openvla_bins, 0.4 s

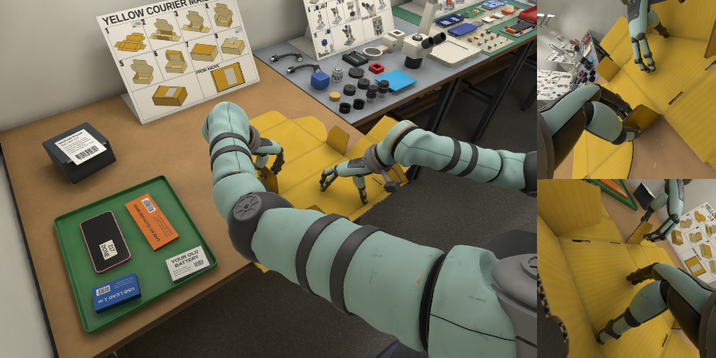R 179 34 847, 0 71 71, -91 -30 30, 81, tips 13 -11 103, 18 90 104, 4 93 105. L 2 -15 842, 0 69 72, -79 44 -42, 18, tips 13 -24 104, 18 -53 105, 3 -57 105. Base. Camera 647, 0 -69 -72

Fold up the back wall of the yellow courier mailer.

128 128 128 128 128 128 254 128 128 128 128 128 128 128 127 128 128 128 128 128 128 128 31 128 124 128 128 133 128 128 133 128 128 128 128
